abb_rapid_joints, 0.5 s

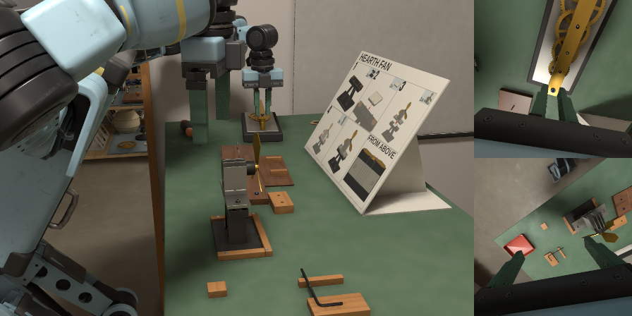R joints 6 109 60 123 -56 106 -108, 345 -342 255, 0 0 -100, 34 94 0, 110. L joints 134 56 -99 95 97 -91 -51, 542 338 89, 0 0 -100, 100 -1 0, 19. Torso joints 336. Base. Camera 295 -996 440, 12 93 -34, 99 -13 -2
T_ROB_R: MoveAbsJ [6.4,109.3,60.1,123.5,-55.6,105.8,-107.9], vmax, fine, tool0;
T_ROB_R: g_MoveTo 110.0;
T_ROB_L: MoveAbsJ [134.1,55.5,-98.6,95.4,96.7,-90.8,-51.1], vmax, fine, tool0;
T_ROB_L: g_MoveTo 18.5;
Set_torso [336.2];
Set_base [0.0,0.0,0.0];

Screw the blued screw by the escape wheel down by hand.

T_ROB_R: MoveAbsJ [6.4,109.4,60.2,123.4,-55.5,105.8,-107.9], vmax, fine, tool0;
T_ROB_L: MoveAbsJ [135.3,55.6,-99.9,95.5,97.3,-90.2,11.2], vmax, fine, tool0;
